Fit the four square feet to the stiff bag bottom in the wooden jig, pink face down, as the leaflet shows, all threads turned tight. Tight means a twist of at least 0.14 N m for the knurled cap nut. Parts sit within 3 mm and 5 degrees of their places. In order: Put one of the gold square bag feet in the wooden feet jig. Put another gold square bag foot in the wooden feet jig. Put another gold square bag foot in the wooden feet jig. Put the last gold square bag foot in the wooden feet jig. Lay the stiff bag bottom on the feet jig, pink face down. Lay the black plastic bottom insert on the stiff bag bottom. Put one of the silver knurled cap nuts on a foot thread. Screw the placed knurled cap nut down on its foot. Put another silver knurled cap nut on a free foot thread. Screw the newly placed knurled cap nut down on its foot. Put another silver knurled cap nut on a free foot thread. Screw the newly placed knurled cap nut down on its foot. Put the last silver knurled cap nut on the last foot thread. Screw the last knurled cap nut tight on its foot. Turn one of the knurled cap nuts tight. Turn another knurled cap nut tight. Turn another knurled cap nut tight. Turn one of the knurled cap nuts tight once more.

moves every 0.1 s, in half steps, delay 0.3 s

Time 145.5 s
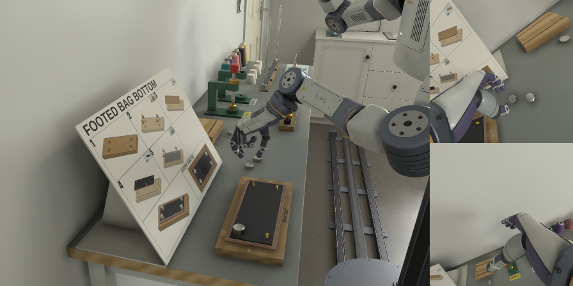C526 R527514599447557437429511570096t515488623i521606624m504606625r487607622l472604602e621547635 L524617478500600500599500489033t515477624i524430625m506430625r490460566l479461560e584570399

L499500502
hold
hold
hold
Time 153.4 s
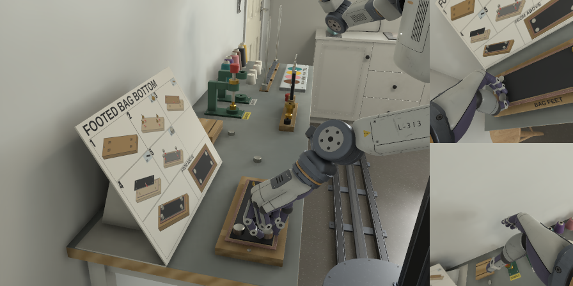C526 R528514598447557437429511570096t515488623i521606624m504606625r487607622l472604602e621547635 L526618400500600499600500499014t516468625i524440626m506438626r490457556l478458551e616534363

L500500497500550500500
L500500497500548500500
L500502497500548500500
L500502497500556500500e475510508
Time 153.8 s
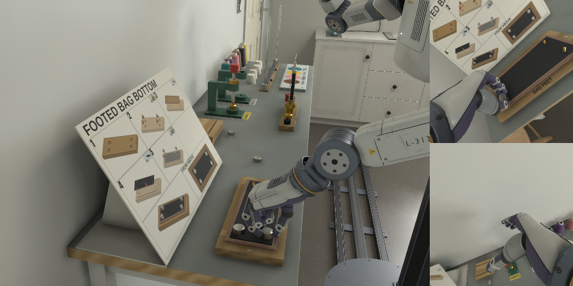C526 R528514598447557437429511570096t515488623i521606624m504606625r487607622l472604602e621547635 L526618400500600500591500459014t516468625i524440626m506438626r490457556l478458551e616531363

L500500497500570500500
L498500499500578500500
L498502499501590498500
L498502499500606497500
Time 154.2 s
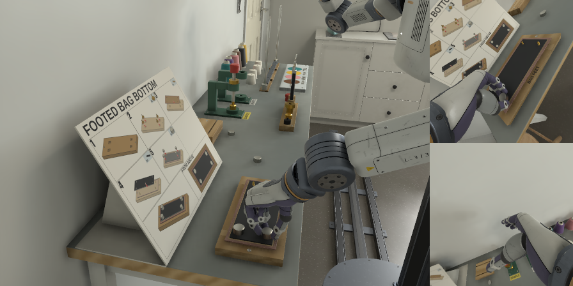C526 R528514599447557437429511570096t515488623i521606624m504606625r487607622l472604602e621547635 L526618400499600500570500428014t516468625i524440626m506438626r490457556l478458551e613533364

L498502499498618499500e407532556
L498502499498620499500
L497500498498620499500
L498500499498620499500t497489497m499509496
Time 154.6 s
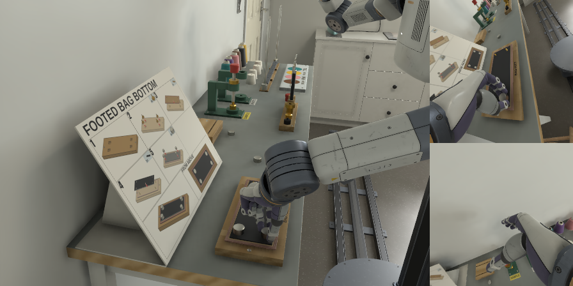C526 R528514598447557438429511570096t515488623i521606624m504606625r487607622l472604602e621547635 L526618399499600500508500400014t516468625i524440626m506438626r490457556l478458551e602539370

L498500499497620498500e422500569
L497500500497620498500
L496498499497590498500
L497500500497546498500
